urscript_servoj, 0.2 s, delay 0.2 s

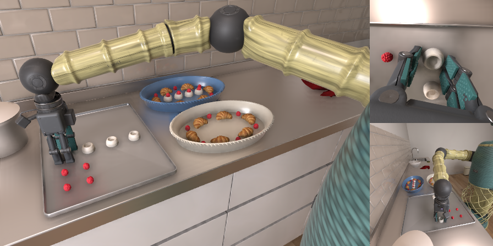R joints 100 -6 74 67 106 79 5, 766 301 24, 0 -1 -100, 91 -41 0, 47. Torso joints 609. Base. Camera 107 366 475, 68 -51 -53, -60 -80 1
servoj([1.7442, -0.1114, 1.2840, 1.1761, 1.8525, 1.3764, 0.0882])
rq_move(148)
set_torso([0.609])
set_base([0.000, 0.000, 0.0000])

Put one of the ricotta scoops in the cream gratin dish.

servoj([1.7460, -0.1063, 1.2833, 1.1876, 1.8469, 1.3671, 0.0950])
rq_move(171)
set_base([0.000, 0.000, 0.0004])
